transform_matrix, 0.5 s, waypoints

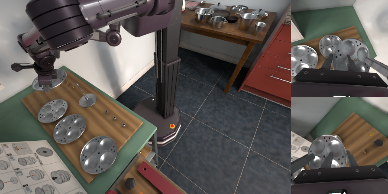R 573 -148 1013, 52 19 -83, -15 -94 -31, 43. L 596 -16 1014, 44 -34 -83, -15 -94 30, 43. Base. Camera 339 658 1460, -23 -59 -77, -88 46 -9
right matrix: 0.840 -0.150 0.522 0.573 -0.285 -0.940 0.189 -0.148 0.462 -0.307 -0.832 1.013; gripper: 0.043
left matrix: 0.883 -0.150 0.445 0.596 0.010 -0.942 -0.336 -0.016 0.469 0.301 -0.830 1.014; gripper: 0.043
base: 0.000 0.000 0.000

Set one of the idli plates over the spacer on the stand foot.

right matrix: 0.854 -0.108 0.509 0.485 -0.251 -0.943 0.221 -0.088 0.456 -0.316 -0.832 1.013; gripper: 0.042
left matrix: 0.884 -0.111 0.454 0.508 0.047 -0.945 -0.323 0.040 0.465 0.307 -0.830 1.013; gripper: 0.042
